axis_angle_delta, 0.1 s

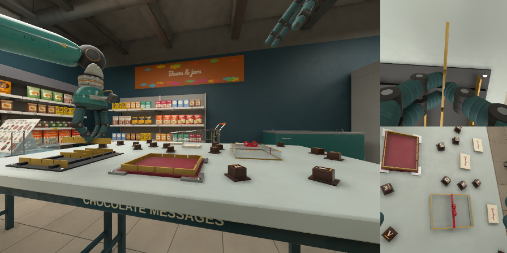R 595 -89 369, 21 58 -79, 93 13 34, 126, tips 0 -75 146, 12 74 147, -12 74 147. L 432 441 77, 1 1 -100, -99 -15 -1, 0, tips 0 7 144, 12 -6 146, -12 -6 146. Base. Head 20 0. Camera 177 31 110, 94 35 0, 35 -94 0

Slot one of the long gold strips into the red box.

right position: 0.0 0.0 0.0; thumb: 0.0 0.0 0.0; index: 0.0 0.0 0.0; middle: 0.0 0.0 0.0
left position: 1.6 -5.1 0.1; rotation: -0.46 -0.88 -0.04 0.7; thumb: 0.0 -2.2 -1.3; index: 0.0 1.7 -0.9; middle: 0.0 1.7 -0.9
